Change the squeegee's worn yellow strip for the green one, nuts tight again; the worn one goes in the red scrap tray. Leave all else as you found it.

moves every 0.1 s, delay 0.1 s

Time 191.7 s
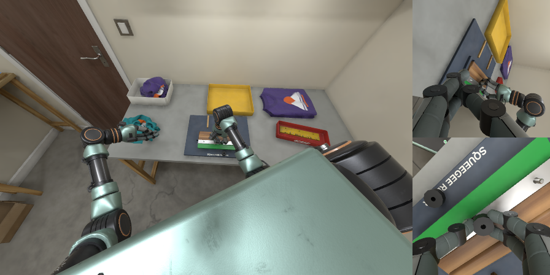C557 R519673355500600500439500579014t500484644i512516645m488516645e553626283 L438635348569550552540413530000t500474639i512476656m488480654e430620246

R500498499500558500500 Lt500493495m500505499
R499498499500557500500 Lt500493495
R499498499500558500500 Lt500491493
R499498500500557500500 Li500506499
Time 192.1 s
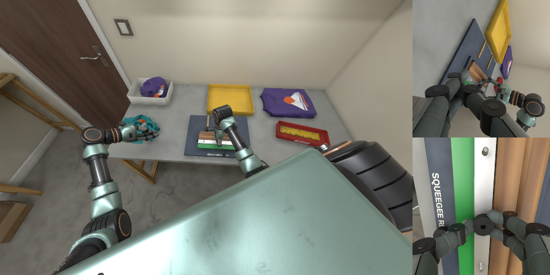C557 R519673354500600500509500600014t500484644i512516645m488516645e552626283 L438635348569550552540413530000t500474639i512476656m488481654e430620246

R500499500500557500500 Lt500492493
R500499500500557500500 Li500506499
R500499500500558500500
R500498500500558500500 Lt500490492i500506499
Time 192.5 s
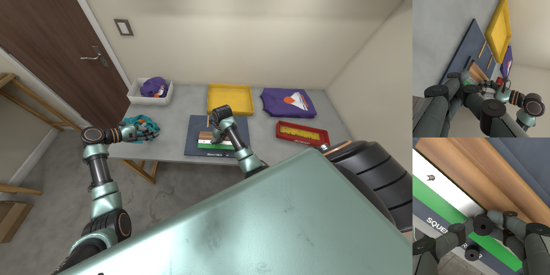C557 R519673355500600500581500558014t500484644i512515645m488516645e552626283 L438635348569550552540413530000t500473639i512476656m488480654e430620246

R500498500500557500500 Lt500492494i500506498
R500498500500557500500 Lm500505498
R501498500500557500500t500530483i500476489m500475489 Lt500491493
R501498500500557500500t500514494i500488496m500488496 Lt500493494i500506499
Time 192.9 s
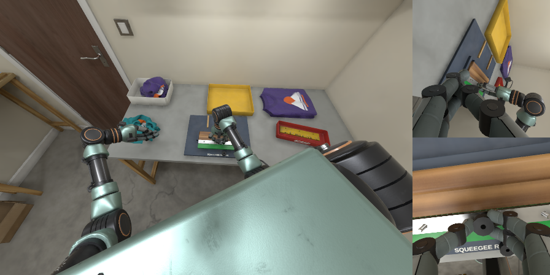C557 R519673355500600500595500467014t500484644i512516645m488516645e552626283 L438635348569550552540413530000t500472638i512476655m488480654e430620246

R501498500500558500500t500499500i500500501m500501500 Lt500492494
R501498500501542500500t500498500i500501500m500501500 Lt500493495i500506500
R500499499501519500500t500498500i500502500m500502500 Lt500492494
R499499499500490500500t500498499i500503499m500501499 Li500507500
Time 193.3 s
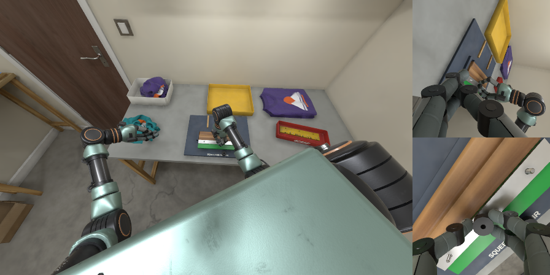C557 R519673355500600500560500420020t500481644i512518646m488519646e552626284 L438635348569550552540413530000t500472638i512475656m488480653e430620246

R499499498500463500500 Lt500493494i500507500
R500499498500448500500t500499500
R500499498500443500500 Lt500493493i500507499m500506500
R500499498500442500500
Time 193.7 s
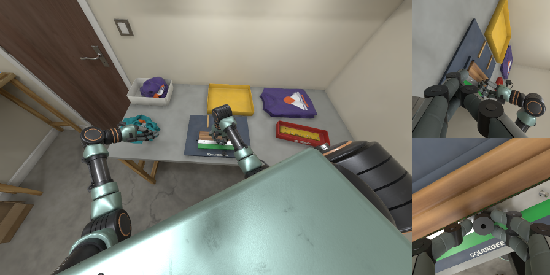C557 R519673355500600500597500475023t500480644i512520646m488520645e552626283 L438635348569550552540413530000t500472638i512475656m488480654e430620246

R500499498500443500500m500501500 Lt500492492m500506500
R500499498500442500500 Lt500493493i500506498
R501499498500442500500i500501500 Lt500492493
R501499498500442500500t500499500 Lt500492494i500506498
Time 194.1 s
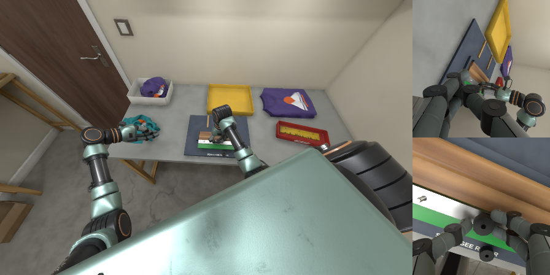C557 R519673355500600500588500547023t500480644i512520646m488521645e552626283 L438635348569550552540413530000t500473638i512476655m488480655e430620246

R501499499500443500500t500499501m500501501 Lt500490492i500506499m500505499
R501499499500442500500 Lt500494495
R501499499500443500500t500498501i500501501m500501501 Lt500495496i500506500m500506498
R502499499500442500500t500498501i500502501 Lm500506498
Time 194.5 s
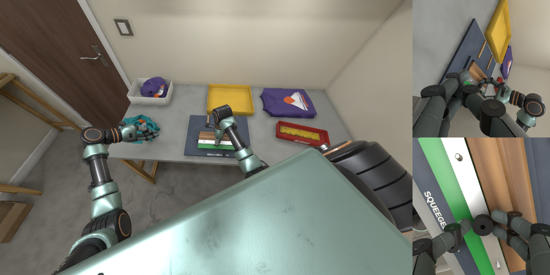C557 R519673355500600500512500599026t500478645i512521646m488522646e552626283 L438635348569550552540413530000t500473638i512476655m488480654e430620246

R502499499500443500500m500501501 Lt500493495i500506500
R501499499500442500500t500498500m500501500 Lt500494496i500506500
R501499500500443500500t500499500 Lt500494495i500506501m500505500
R501499500500442500500 Lt500495495m500505500
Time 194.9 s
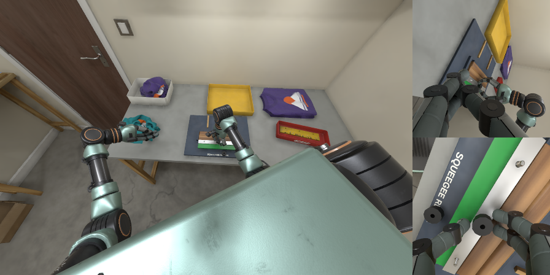C557 R519673355500600500433500574029t500476645i512523646m488523647e553626283 L438635348569550552540413530000t500473639i512475656m488480654e430620246

R501498500500442500500 Lt500494494i500506500m500505500
R501498500500443500500 Lm500505500
R500499500501443500500 Lt500493493i500505499m500505501
R500499500501443500500 Lt500493492
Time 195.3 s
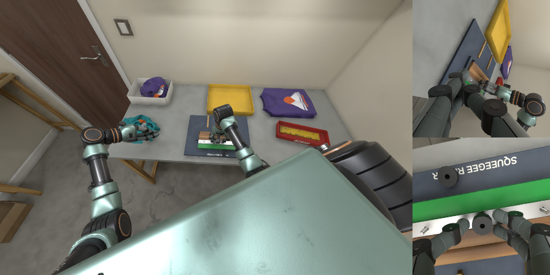C557 R520672355500600500400500499029t500476645i512523646m488523646e553626283 L438635348569550552540413530000t500475639i512476657m488481655e430620246

R500499500500442500500 Lt500491491i500506498m500505500
R500499500500443500500 Lt500492493m500505499
R500499500500443500500t500505500i500495500m500495500
R499499500500443500500 Lm500505498
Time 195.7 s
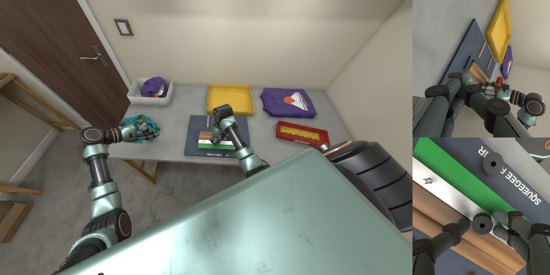C557 R520673355500600500428500431029t500476645i512522646m488523646e553626284 L438635348569550552540413530000t500475639i512478656m488481656e430620246

R499499500500453500500t500505500i500495500m500495500 Lt500490493
R500499499500476500500t500501500i500499500m500499500 Li500504500
Rt500508497i500493498m500494498
Rt500518492i500485494m500487495 Lt500492494i500505500m500505498
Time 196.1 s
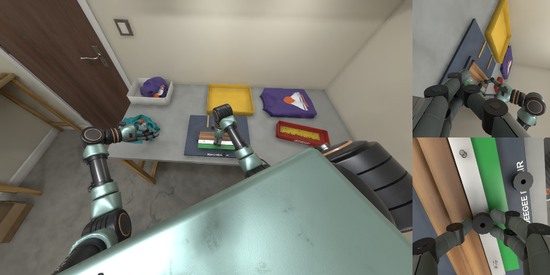C557 R519672355500600500474500404019t500482645i512519647m488517646e553626284 L438635348569550552540413530000t500474639i512476656m488481655e430620246

R500499499501511500500m500487495 Lt500492494m500505498
R501498499501533500500t500519491i500484493m500486494
R501498498500550500500t500521490i500482493m500484494 Lt500493495
R501498498500557500500t500521489i500483493 Lt500494495i500506499m500505500
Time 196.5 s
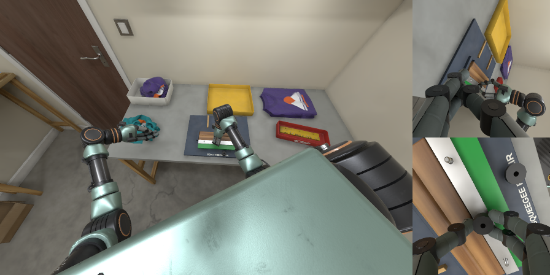C557 R520673355500600500436500423015t500484644i512517646m488515645e553626284 L438635348569550552540413530000t500473639i512475656m488481654e430620246

R501498498500557500500t500523489i500481493m500483493 Lt500494494
R500498498500557500500t500522489i500482493 Li500507498m500505500
R500498498500557500500 Lt500493493i500505498
R500498498500558500500 Lt500493494i500505499
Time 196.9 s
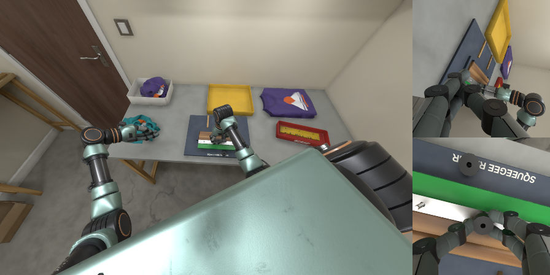C557 R520673355500600500400500498015t500484644i512517646m488515645e553626283 L438635348569550552540413530000t500474639i512477655m488481655e430620246

R500498499500557500500t500521490m500484494 Lt500491493
R499498499500556500500 Lt500493495i500505500m500505499
R499498499500557500500
R499498499500557500500 Li500505500m500505498
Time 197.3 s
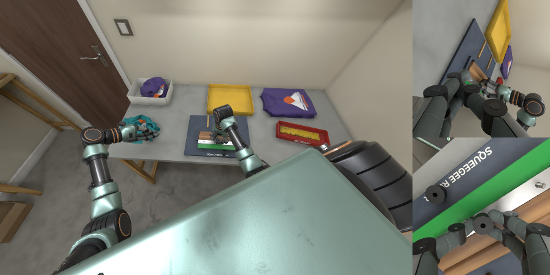C557 R520673355500600500424500565015t500484644i512517646m488515646e553626283 L438635348569550552540413530000t500474639i512477656m488481655e430620246

R499498499500558500500t500520491i500483494m500485494 Lt500491494i500505500
R499498499500557500500 Lt500490492i500505501
R499499499500558500500t500523489i500481493m500483493 Lt500492493i500506500
R499499499500557500500t500521490i500484493m500485494 Li500506499m500505500
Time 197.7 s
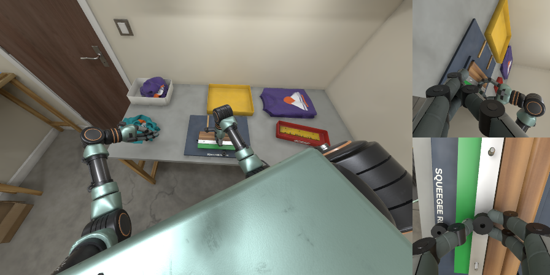C557 R519673354500600499501501600015t500483644i512516646m488515645e553626283 L438635348569550552540413530000t500473639i512474657m488480654e430620246

R499499500500557500500i500484493 Lt500491492i500506499
R499499500500558500500t500520491i500485494m500487495 Lt500491491i500506499
R499498500500558499500t500518492i500487495m500488495 Lt500492493i500507498
R499499501500557500500t500522490i500483494m500485494 Li500506498
